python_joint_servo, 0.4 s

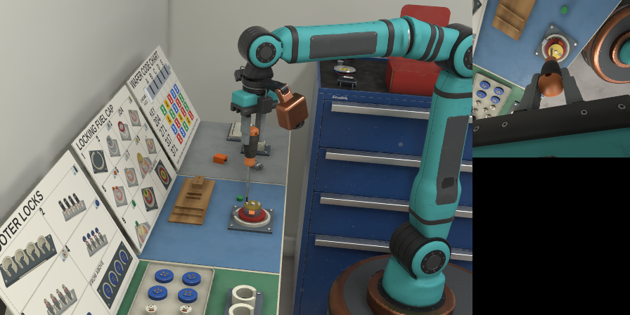R joints -8 -5 97 0 87 -113, 604 77 1033, 1 0 -100, -86 -51 -1, 31. Camera 905 1481 1627, -17 -90 -41, -99 16 5
arm.servo_j([-0.143, -0.088, 1.700, -0.005, 1.514, -1.966])
arm.gripper.move(0.031)

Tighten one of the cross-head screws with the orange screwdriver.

arm.servo_j([-0.141, -0.088, 1.708, -0.002, 1.506, -2.461])
arm.gripper.move(0.022)
